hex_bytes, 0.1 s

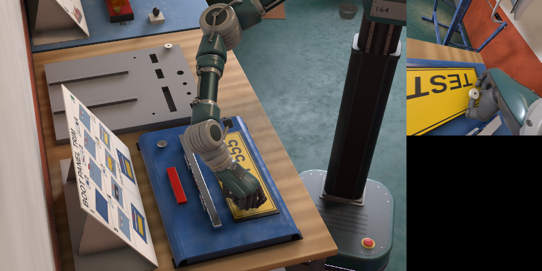R 110 1224 1061, -1 100 -3, 89 -1 -45, 20, tips 17 23 106, 17 71 107, 7 44 74, -10 41 66, -21 39 60. Base. Camera 1271, 1 68 73, 100 -1 0

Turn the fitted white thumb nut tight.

7F17F680B800800800CBC800800800800800800800800800800800800800800800800800800
